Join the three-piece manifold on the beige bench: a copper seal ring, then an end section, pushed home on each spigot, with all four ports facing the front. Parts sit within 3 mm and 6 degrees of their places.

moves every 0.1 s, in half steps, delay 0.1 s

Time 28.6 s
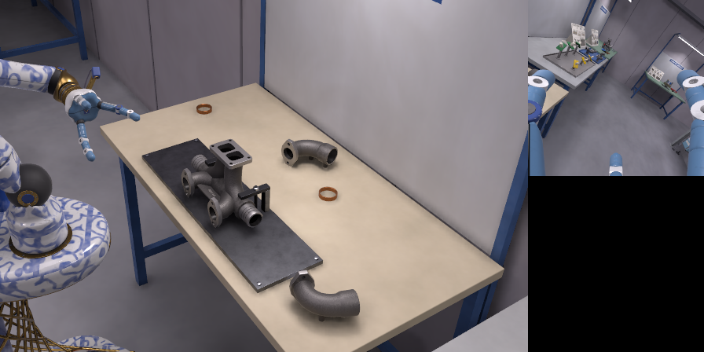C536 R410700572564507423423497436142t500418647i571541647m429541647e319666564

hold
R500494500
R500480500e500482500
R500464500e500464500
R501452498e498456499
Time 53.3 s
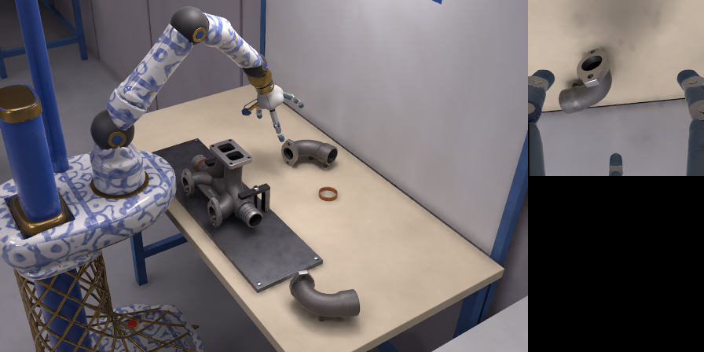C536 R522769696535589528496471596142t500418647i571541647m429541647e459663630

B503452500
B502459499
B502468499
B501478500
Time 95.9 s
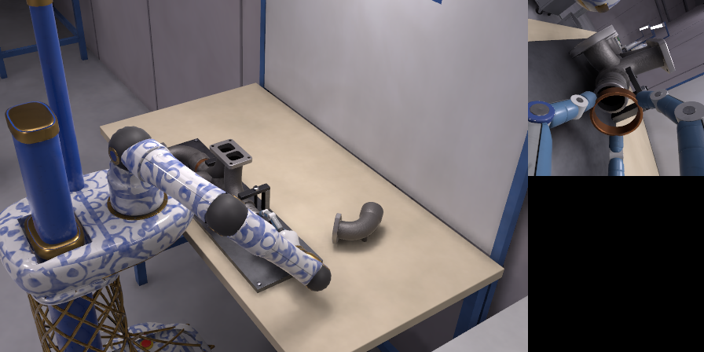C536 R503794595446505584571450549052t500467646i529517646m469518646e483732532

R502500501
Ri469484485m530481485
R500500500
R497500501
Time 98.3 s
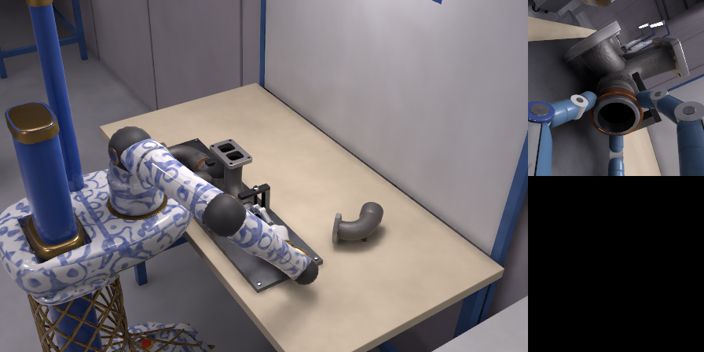C536 R497796604447505585572450548052t500467646i529517646m469518646e482731530

R494502510
R494500510
R494500510
R495500509
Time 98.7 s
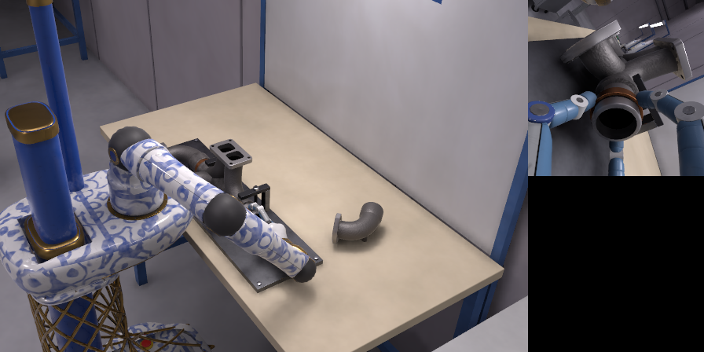C536 R496796606447505585572450548052t500467646i529517646m469518646e482731530

R495500509
R494502510
R494502510
R494500510
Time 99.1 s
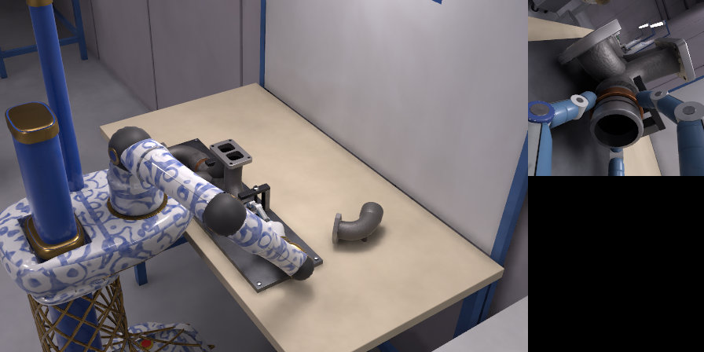C536 R494796608447505585572450548052t500467646i529517646m469519646e482731530

R494500510e496506495
R494500510e496504495
R494500510
R494500510
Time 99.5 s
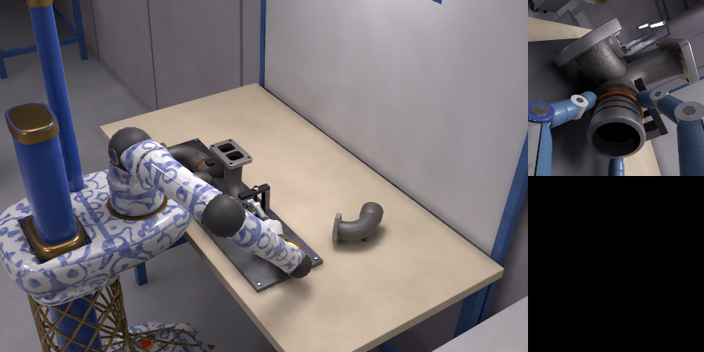C536 R493796609447505585572450548052t500467646i529517646m469519646e481731530

R495500509
R495500509i469484486m530481485
hold
hold
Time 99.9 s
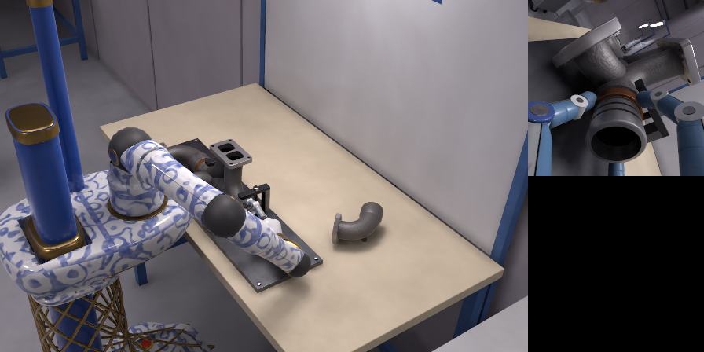C536 R493796610447505585572450548052t500467646i529517646m469518646e482731530

Rt500503498i489494496m512493496
Rt500484499i511506500m488507500
Rt500484500m487508501
Rt500482500i513508501m486509501
R499500502t500496500i511507500m490506500
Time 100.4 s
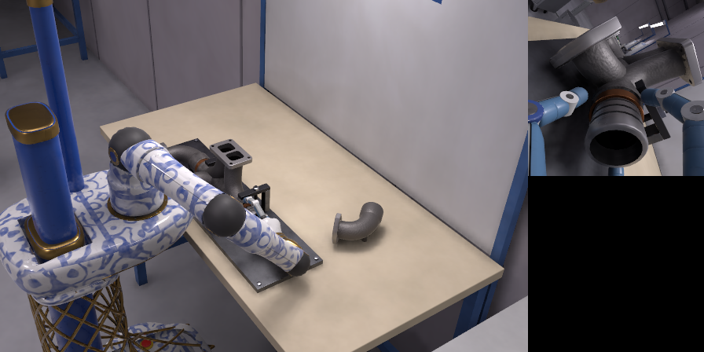C536 R492796611447505585572450548078t500451646i539522646m458525647e482731530

Rt500504501i503502501m498501500
Rt500507501i498499500m502499500
Rt500506501i496497500m503498500
Rm503498500
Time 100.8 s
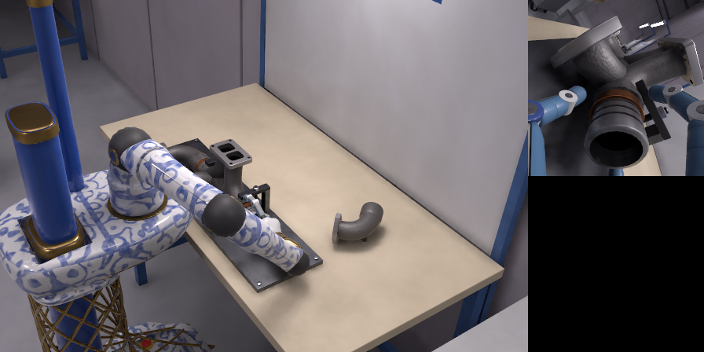C536 R492796611447505585572450548079t500456646i541524646m456526647e482731530

hold
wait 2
R513500482t500495500i502501500
R526500462498500499500t500489500i507504500m496502500
R532494452490500494500t500484500i511507500m491505500
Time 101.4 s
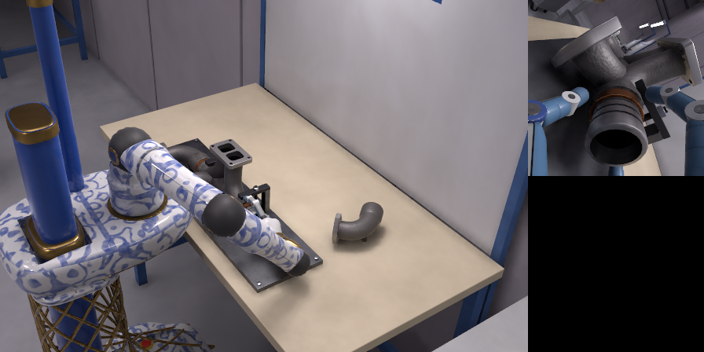C536 R494796609447505585572450548077t500455647i540523646m458525647e482731530

R537488452479500488500t500482500i515509500m486508500
R542480455472500484500t500482500i516509500m484509500
R547472458469502482500t500483500i516509500m484509500
R552468463468502479500t500481500i516509500m484509500
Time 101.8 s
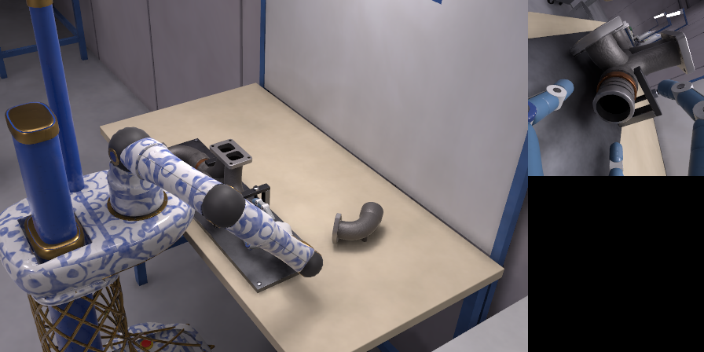C536 R502794598449524583568452556116t500433647i557533647m443533647e482718530

R553466468468500479500t500490501i512507500
R554464474467500481500t500494500
R557462477467502481500t500497499
R558462483468502479500t500498499
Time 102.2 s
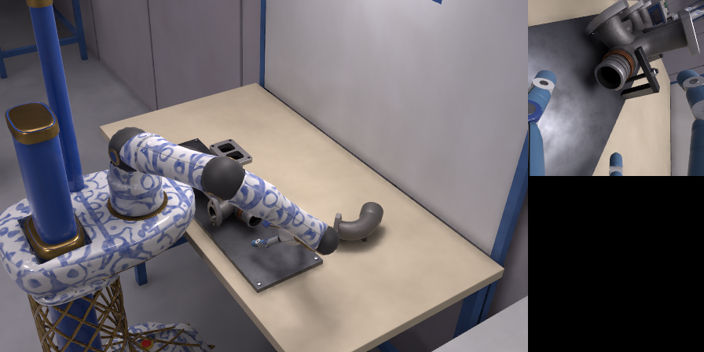C536 R514787591455550574562457566142t500419647i572541647m429541647e482702535

R560464488466502478500
R560464496465502480500
R562466501467502481500
R563468506468500479500
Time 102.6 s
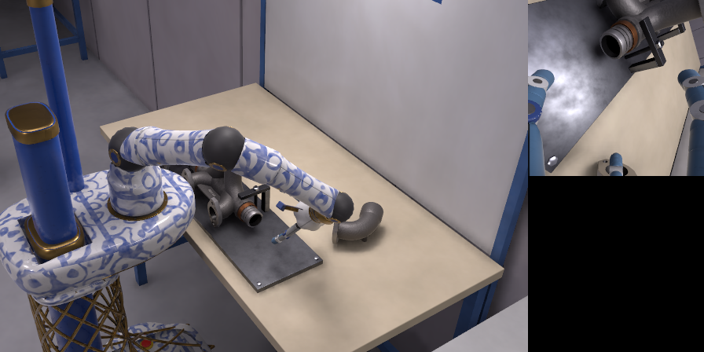C536 R528780588465573559557466575142t500418647i571541647m429541647e483689544

R563472511468500479500
R563474518468502479500
R562478524466502478500
R562484529465502480500
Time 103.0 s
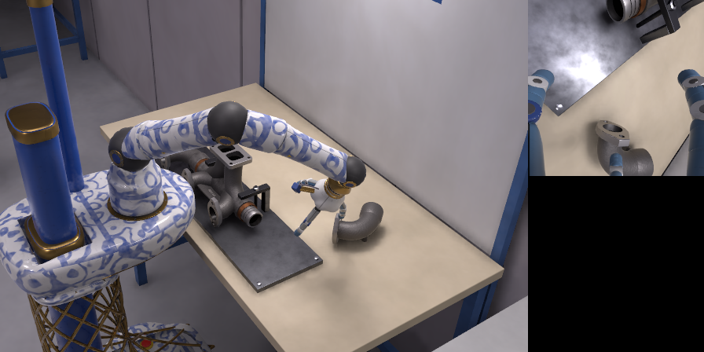C536 R542774590477589540553477582142t500418647i571541647m429541647e485681557

R562488533465502480500
R560494539466502478500
R557500542466502478500
R553510544466502478500
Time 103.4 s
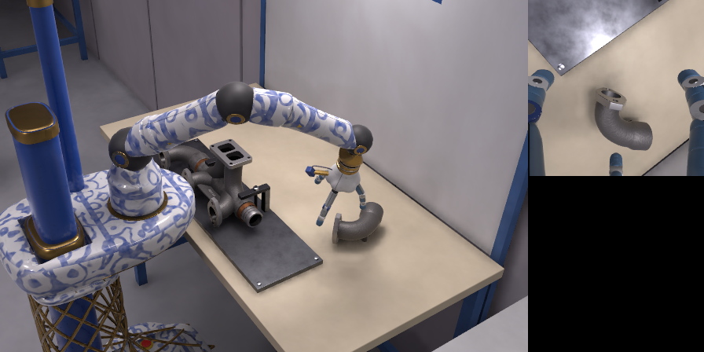C536 R554772595489597520551488585142t500418647i571541647m429541647e488679568

R550518545465502480500
R540530539469502482500
R530538529473502482500
R517538514482500487500e510512536
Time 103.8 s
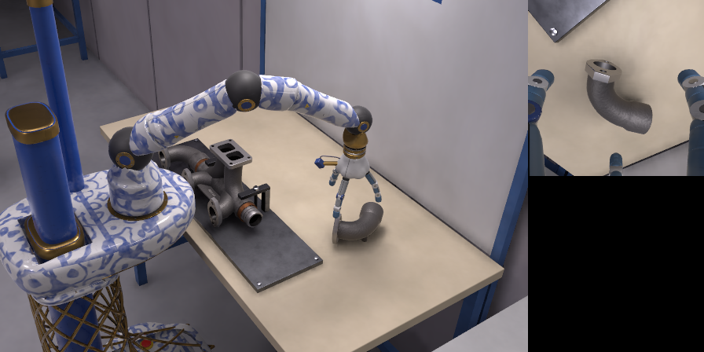C536 R566776604505600495552502586142t500418647i571541647m429541647e492682587

R507534504488500493500e509512517
R501522498
hold
hold
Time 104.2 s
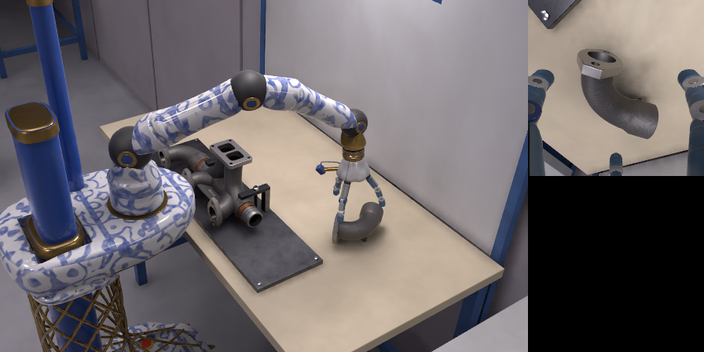C536 R568782605509599488552506585142t500418647i571541647m429541647e494684590

hold
R509514496
R517530494
R518542492
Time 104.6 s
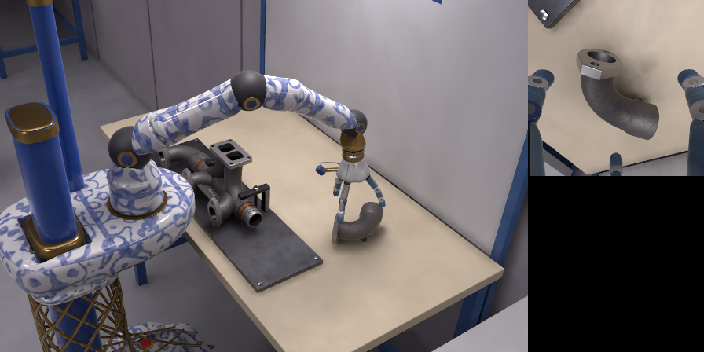C536 R569784605509599488552506585142t500418647i571541647m429541647e495687590

R513544494
R508546493
R507546492
R506540494
